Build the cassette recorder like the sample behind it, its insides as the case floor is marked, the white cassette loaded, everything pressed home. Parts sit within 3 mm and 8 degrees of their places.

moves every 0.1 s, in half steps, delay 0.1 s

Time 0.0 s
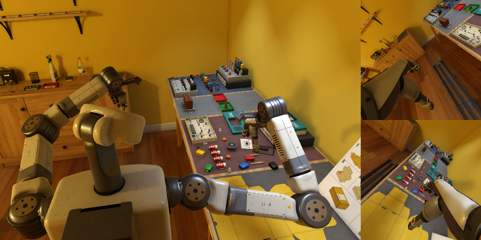C529 R561648467500600500486500599096t515488623i521606624m504606625r487607622l472604602e585656387 L427635524500600500514500401096t515512623i521394624m504394625r487393622l472396602e366618457

hold
R500496500 L500496500
R500488500e500488500 L500488500e500488500
R500476500e500476500 L500476500e500476500
R500466500e499464497 L500464500e500464500
R498456499e501458503 L498456499e500456500
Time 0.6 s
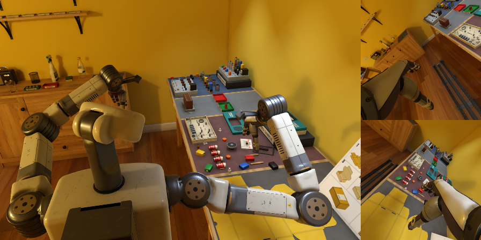C529 R561645467500600500486500599096t515488623i521606624m504606625r487607622l472604602e585653388 L427632524500600500514500401096t515512623i521394624m504394625r487393622l472396602e366616457

R500444500e501450506 L500446500e503450499
R500446500e501450506 L500446500e503450499
R500452500e501454503 L500452500e502454501
R500456500e500456500 L500456500e500456500
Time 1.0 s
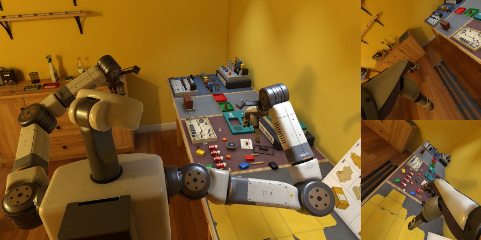C529 R561635467500600500486500599096t515488623i521606624m504606625r487607622l472604602e585644389 L427622524500600500514500401096t515512623i521394624m504394625r487393622l472396602e366607457

R500456500e500456500 L500456500e500456500
R500458500e501458498 L500458500e500458500
R500460500e500460500 L500460500e500460500
R500462500e500460500 L500462500e500460500
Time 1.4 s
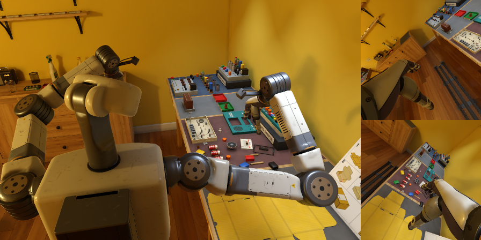C529 R561626467500600500486500599096t515488623i521606624m504606625r487607622l472604602e585635389 L427613524500600500514500401096t515512623i521394624m504394625r487393622l472396602e366598457

R500462500e500460500 L500462500e500460500
R500462500e500462500 L500462500e500462500
R500462500e500462500 L500462500e500464500
R500462500e500462500 L500462500e500462500
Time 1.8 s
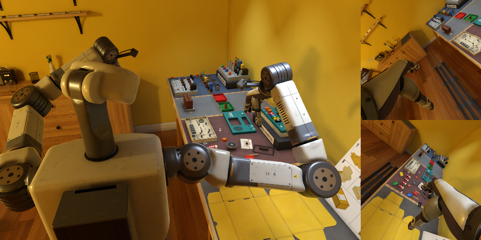C529 R561619467500600500486500599096t515488623i521606624m504606625r487607622l472604602e585627389 L427606524500600500514500401096t515512623i521394624m504394625r487393622l472396602e366590457

R500464500e498462499 L500464500e499464502
R500458500e500458500 L500460500e500458500
R500458500e500458500 L500458500e500458500
R500460500e500458500 L500458500e500458500
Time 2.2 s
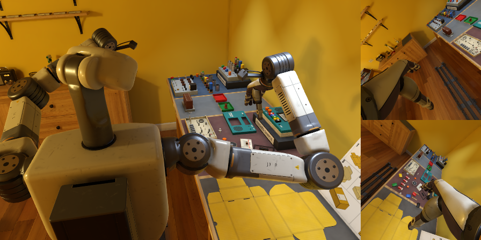C529 R561610467500600500486500599096t515488623i521606624m504606625r487607622l472604602e585619388 L427597524500600500514500401096t515512623i521394624m504394625r487393622l472396602e366582457

R500460500e498460499 L500460500e500460500
R500462500e499460497 L500462500e499460502
R500470500e498464492 L500470500e496464502
R500482500e498476492 L500482500e497476501
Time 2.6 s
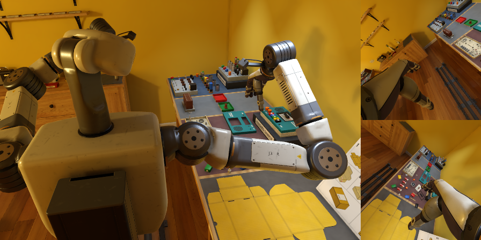C529 R561603467500600500486500599096t515488623i521606624m504606625r487607622l472604602e585611388 L427590524500600500514500401096t515512623i521394624m504394625r487393622l472396602e366574457

hold
hold
hold
hold
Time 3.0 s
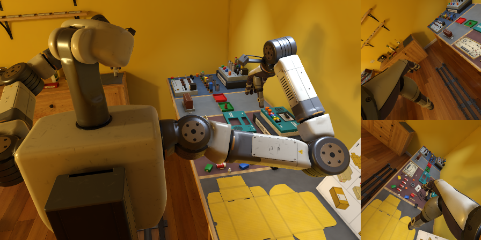C529 R561600467500600500486500599096t515488623i521606624m504606625r487607622l472604602e584608387 L427587524500600500514500401096t515512623i521394624m504394625r487393622l472396602e366571457

hold
hold
B501500498
B502500493
B504500487
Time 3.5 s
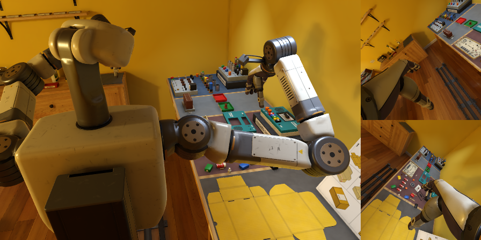C529 R561600467500600500486500599096t515488623i521606624m504606625r487607622l472604602e585608387 L427587524500600500514500401096t515512623i521394624m504394625r487393622l472396602e366571457

B506500480
B508500474
B510500468
B512501462
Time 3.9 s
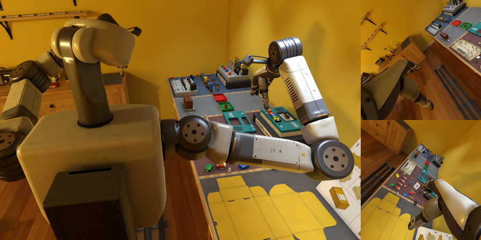C529 R564600464500600500490500600096t515488623i521606624m504606625r487607622l472604602e585608382 L433587526500600500510500400096t515512623i521394624m504394625r487393622l472396602e370571463

B514502457
B517502451
B519502446
B521503441
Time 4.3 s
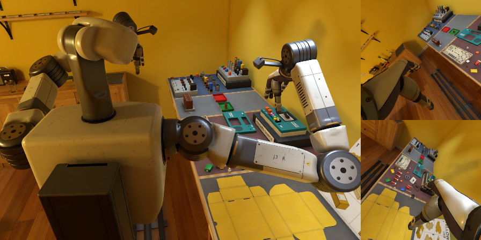C529 R575600454500600500504500600096t515488623i521606624m504606625r487607622l472604602e584608371 L453587533500600500497500400096t515512623i521394624m504394625r487393622l472396602e381571478

B523505437
B526507432
B529509428
B530511425
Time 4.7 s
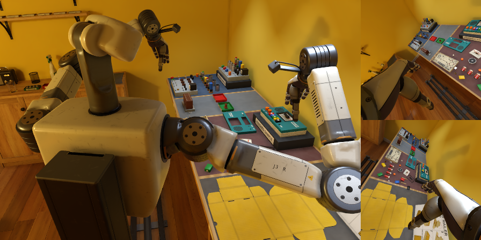C529 R585600439500600500521500598096t515488623i521606624m504606625r487607622l472604602e580608356 L480587538500600500479500402096t515512623i521394624m504394625r487393622l472396602e399571497

B532514421
B533517419
B534519416
B533522414
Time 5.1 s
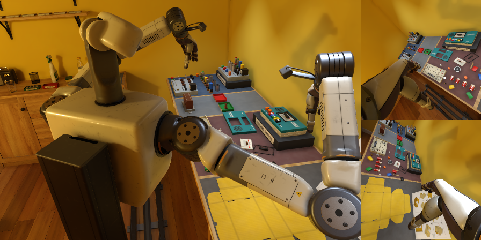C529 R592600421500600500543500590096t515488623i521606624m504606625r487607622l472604602e568608341 L511587541500600500457500410096t515512623i521394624m504394625r487393622l472396602e423571519

B533525412
B533528411
B532531410
B530533409
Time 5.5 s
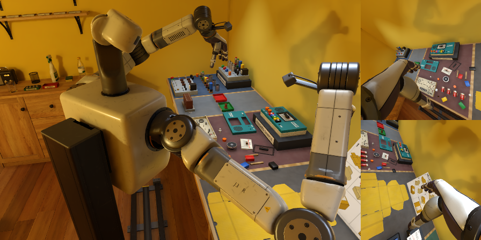C529 R590600403500600500561500579096t515488623i521606624m504606625r487607622l472604602e547608329 L537587538500600500439500421096t515512623i521394624m504394625r487393622l472396602e451571537

B528534409
B525536410
B522537411
B519537413
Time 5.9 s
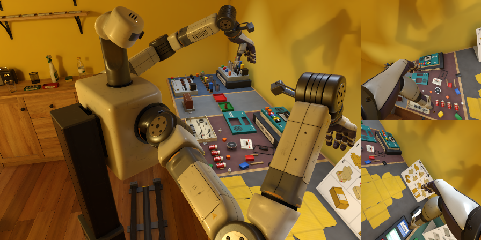C529 R578600380500600500582500558096t515488623i521606624m504606625r487607622l472604602e518608322 L566587525500600500418500442096t515512623i521394624m504394625r487393622l472396602e479571549

B516537414
B513536417
B511534420
B508533422
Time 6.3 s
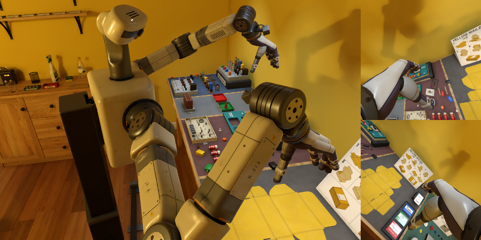C529 R560600366500600500592500539096t515488623i521606624m504606625r487607622l472604602e485608323 L580587510500600500408500461096t515512623i521394624m504394625r487393622l472396602e503571552

B505531425
B503529429
B502527433
B501524438
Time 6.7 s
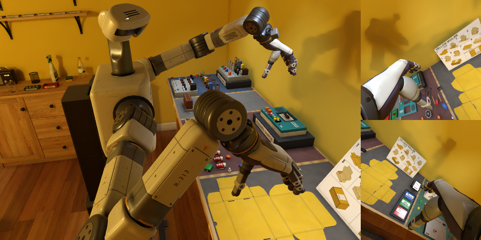C529 R534600353500600500599500515096t515488623i521606624m504606625r487607622l472604602e454608329 L589587488500600500401500485096t515512623i521394624m504394625r487393622l472396602e521571548

B499521442
B498518448
B498516454
B498514459
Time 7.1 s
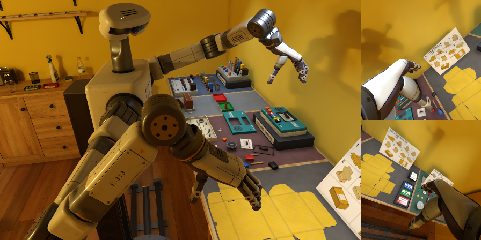C529 R512600347500600500600500498096t515488623i521606624m504606625r487607622l472604602e430608336 L589587471500600500400500502096t515512623i521394624m504394625r487393622l472396602e533571541

B498512464
B498509470
B498507476
B499505482
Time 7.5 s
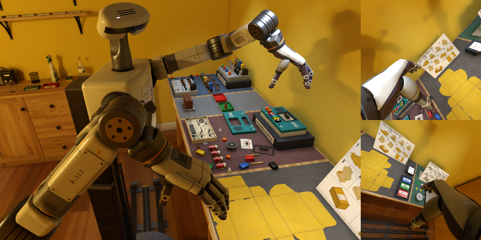C529 R498600345500600500599500488096t515488623i521606624m504606625r487607622l472604602e414608342 L587587459500600500401500512096t515512623i521394624m504394625r487393622l472396602e539571535

B499503488
hold
hold
hold
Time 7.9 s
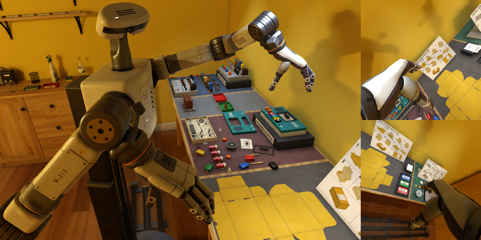C529 R492600344500600500599500484096t515488623i521606624m504606625r487607622l472604602e409608345 L586587454500600500401500516096t515512623i521394624m504394625r487393622l472396602e540571533

hold
hold
hold
hold
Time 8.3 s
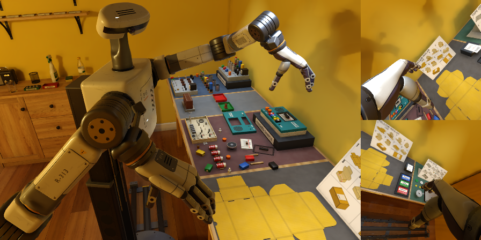C529 R492600344500600500599500484096t515488623i521606624m504606625r487607622l472604602e409608344 L586587455500600500401500516096t515512623i521394624m504394625r487393622l472396602e540571533

hold
Li501500500r500516501l500505502
Li502500500m501500500r500544493l502529507
Li502500500m502500500r502561465l506557491
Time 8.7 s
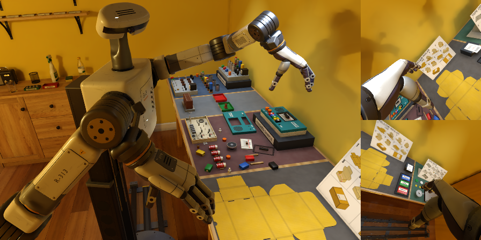C529 R492600344500600500599500484096t515488623i521606624m504606625r487607622l472604602e409608344 L586587455500600500401500516096t515512623i521394624m504394625r487394622l472396602e540571533

Lr503546448l507557463
Lr502518458l505532453
Lr501503482l501506470
Lr500500497l500498489
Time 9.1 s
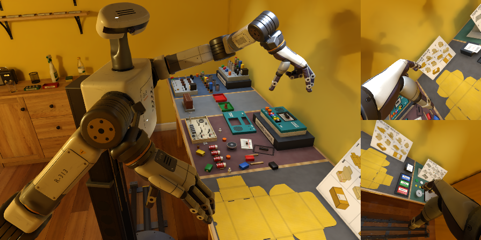C529 R492600344500600500599500484096t515488623i521606624m504606625r487607622l472604602e409608344 L586587455500600500401500516096t515512623i523394624m506394625r490460573l479463572e540571533

Lt500497501i501504501m500504500r500500496l500499496
L498508503t500488501i500515501m500512500r500500496
L494520508i500514501m500512500
L488542518500502500500t500488500i500511500m500512500
